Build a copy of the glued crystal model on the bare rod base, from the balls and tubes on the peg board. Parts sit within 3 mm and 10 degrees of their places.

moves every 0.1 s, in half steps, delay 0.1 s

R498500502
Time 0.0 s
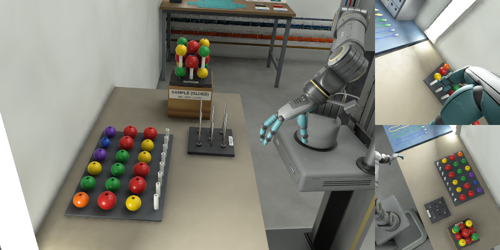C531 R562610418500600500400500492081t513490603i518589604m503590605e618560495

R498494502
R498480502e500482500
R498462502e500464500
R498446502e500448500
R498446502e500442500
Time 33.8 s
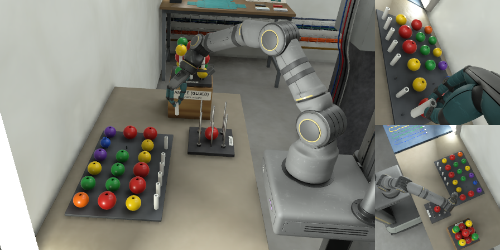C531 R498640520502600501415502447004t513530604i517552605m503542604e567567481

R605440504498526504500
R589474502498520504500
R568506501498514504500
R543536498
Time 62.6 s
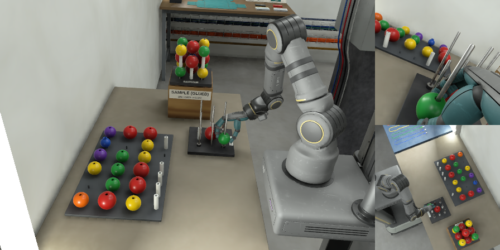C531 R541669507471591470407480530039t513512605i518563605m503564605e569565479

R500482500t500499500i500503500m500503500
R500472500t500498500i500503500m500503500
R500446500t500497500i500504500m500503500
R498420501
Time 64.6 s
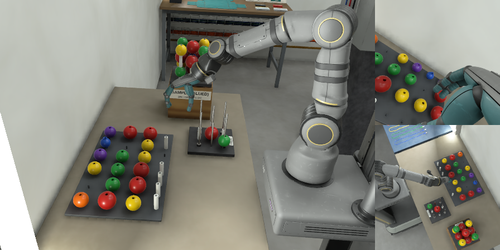C531 R496628486494599489404497526053t513507605i518572605m503572605e588551451

R350550450496502493500
R351558452493502495500
R355564456490504498500
R356570461488504502500
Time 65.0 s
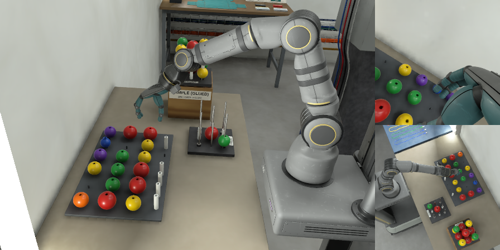C531 R474635479498599488404501527053t513507605i518572605m503572605e570556454

R361576464485504504500
R364582467482504507500
R368590472479504509500
R375594474478504511500
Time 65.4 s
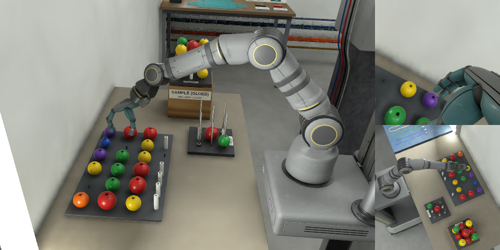C531 R453645473496598481404502529053t513507605i518572605m503572605e552567455

R388594478479504509500
R406588484481504508500
R433574491485502507500
R458558496489502506500
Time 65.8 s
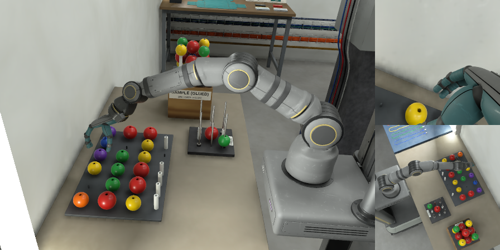C531 R436657468492595471405501530053t513507605i518572605m503572605e538585458

R480538501
hold
hold
hold
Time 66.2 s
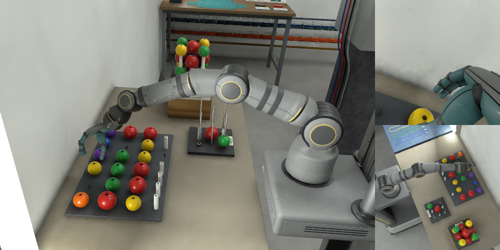C531 R432663468490594468405500531053t513507605i518572605m503572605e535594460

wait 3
R500500500
R500504500
R500512500
R500526500
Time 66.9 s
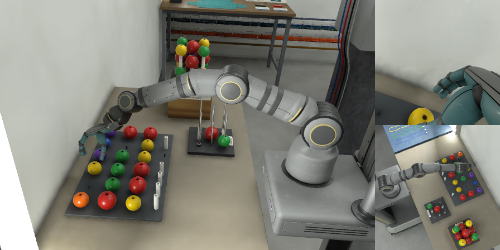C531 R432664468490594468405500531053t513507605i518572605m503572605e534595460

R501542502
R501554502
R501556502
R503550500t500505500i500495500m500495500
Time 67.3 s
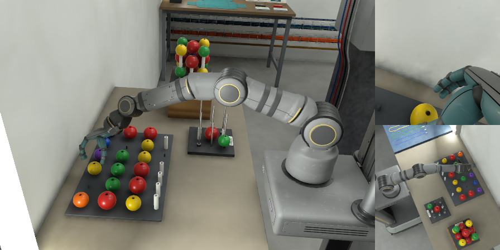C531 R432668468490594468405500531053t513507605i518572605m503572605e534597461

R500538500i500497500m500499500
R500524500t500501500m500499500
R500514500t500502500i500498500m500499500
Rt500508499i500494500m500496500
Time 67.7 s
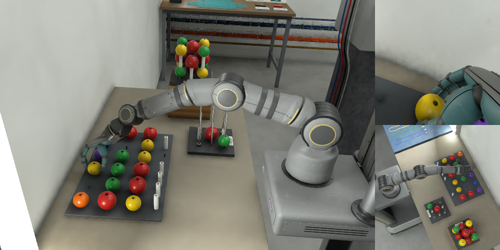C531 R432675468490594468405500531046t513510605i518569605m503570605e533601461

Rt500501500i500499500m500499500
Rt500506500i500496500m500498500
Rt500511498i500493499m500497499
Rt501516497i500490498m500495499
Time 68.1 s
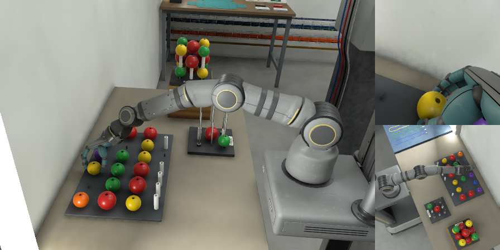C531 R432676468490594468405500531042t513513605i518566605m503568605e533602461

hold
Rt501516497i499488498m500494499
hold
hold
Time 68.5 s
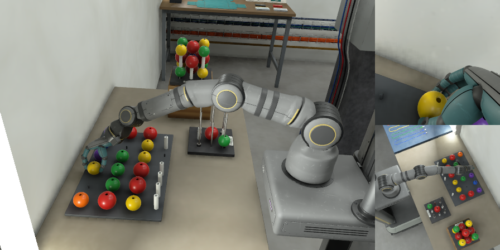C531 R432676468490594468405500531037t513515604i518565605m503565605e533602461

Rm501496500
hold
hold
hold
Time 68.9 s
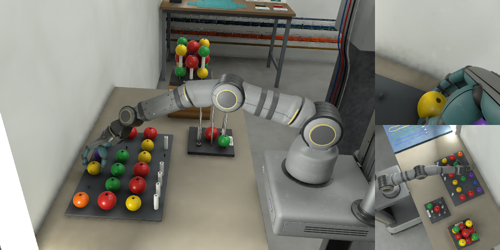C531 R432676468490594468405500531037t513515604i518564605m503565605e533602461

hold
R501498502
hold
hold
hold
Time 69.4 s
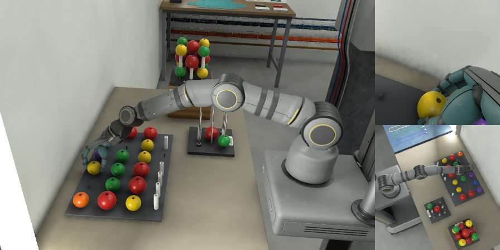C531 R432676468490594468405500531037t513515604i518564605m503565605e533602462

R501490502
R501478502
R501462502
R503446500
R503426500
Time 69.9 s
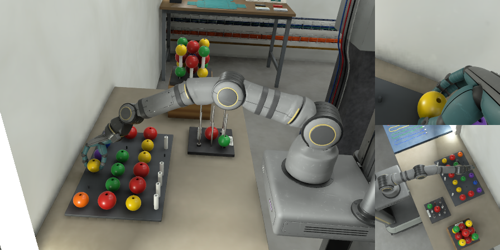C531 R432673468489594468405500531037t513515604i518564605m503565605e533600461

R508408501502502499500
R526396507505504496500
R551392515509508495500
R579394523513510494500
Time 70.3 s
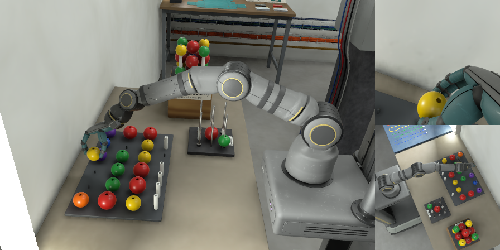C531 R434660469490595469405500532037t513515604i518564605m504565605e535592460

R600396534515514493500
R615402542515516493500
R623408546512518493500
R629418552508518494500
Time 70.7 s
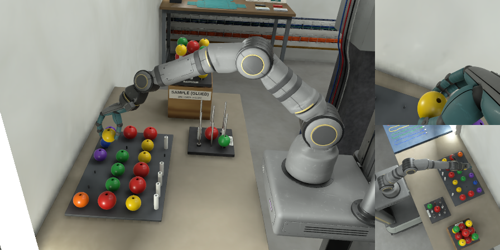C531 R448645473490597477408500538037t513515604i518564605m504565605e545574456

R633424554506518495500
R635432560502520496500
R637440563499520498500
R638448567496520501500m500495498
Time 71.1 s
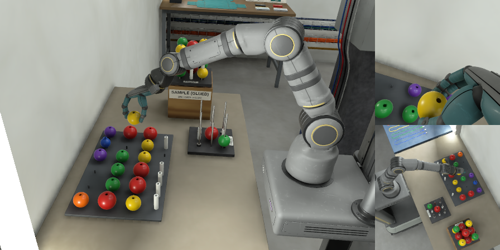C531 R467634481490598481412500547037t513515604i518564605m504565605e561560453

R639454572493520504500
R639462574489518506500
R639468577488518507500
R640478582486516509500
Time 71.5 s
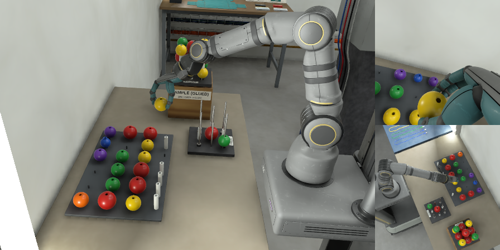C531 R487627492485596478417500556037t513515604i518564605m503565604e578553453

R638484583486514509500
R638492586
R634500587
R632510591
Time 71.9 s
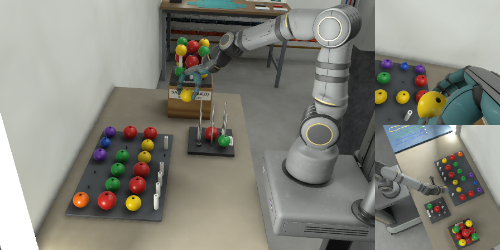C531 R508624504479594474421500561037t513515604i518564605m503565604e590551452

R628518592
R626528593
R620536593
R607542586500500500500
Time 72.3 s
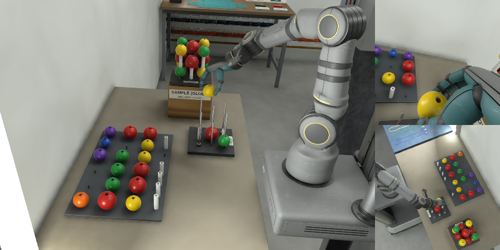C531 R527627517479594473421500562037t513515604i518564605m503565604e593551453

R589544577
R566538557
R543532540
R523520522
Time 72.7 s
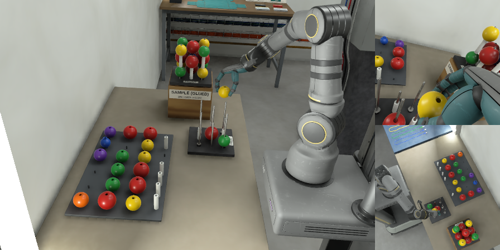C531 R540633528479594473421500561037t513515604i518564605m503565604e587552459

hold
R504504505
hold
hold
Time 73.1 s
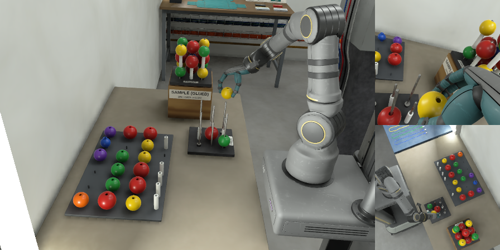C531 R542635530479594473421500562037t513515604i518564605m503565604e585553462

hold
hold
hold
R497500500
R496500498
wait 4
